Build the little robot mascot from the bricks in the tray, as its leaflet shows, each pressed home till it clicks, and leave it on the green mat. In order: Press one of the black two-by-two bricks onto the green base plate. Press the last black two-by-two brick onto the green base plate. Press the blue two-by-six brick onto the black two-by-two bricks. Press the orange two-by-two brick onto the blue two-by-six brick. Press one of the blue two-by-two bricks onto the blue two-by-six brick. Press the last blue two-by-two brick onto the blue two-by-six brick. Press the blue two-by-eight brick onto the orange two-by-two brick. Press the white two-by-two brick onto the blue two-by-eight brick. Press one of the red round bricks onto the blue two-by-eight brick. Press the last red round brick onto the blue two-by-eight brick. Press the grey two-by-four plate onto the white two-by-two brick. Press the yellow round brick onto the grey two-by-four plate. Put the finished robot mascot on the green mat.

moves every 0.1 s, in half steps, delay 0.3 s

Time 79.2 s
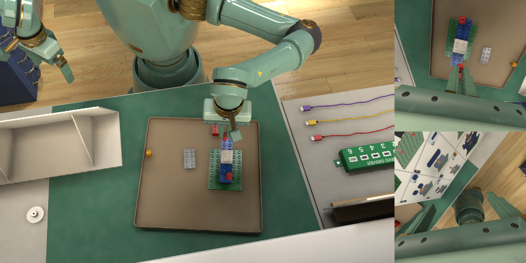C561 R399693405500600500414500552110e351637459 L520708363501600500400501508008e568673414

Le500504500
hold
L500498502
hold
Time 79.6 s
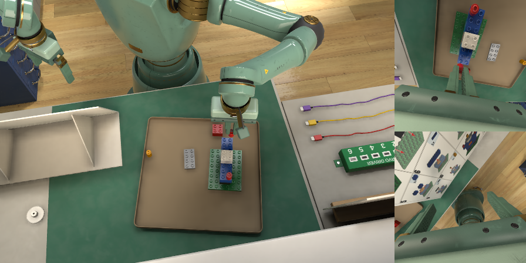C561 R399694405500600500414500552110e351637459 L522712365501600501400501508008e569674416

L498504500
L498512500
L500518500
L500520500
L500518502
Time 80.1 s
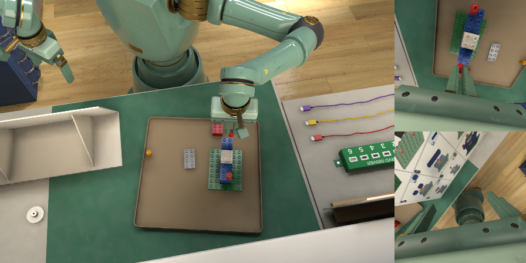C561 R399693405500600500414500552110e351637459 L522713365501600501400501508008e569675416

L500512502
L500506502
L500504500
L500504500
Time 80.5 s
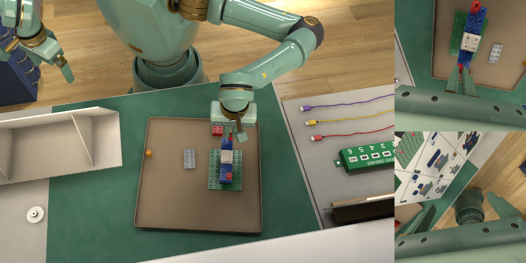C561 R399694405500600500414500552110e351637459 L522717365501600501400501508008e570675417

L500506502
L500508502
L500510502
L500510500
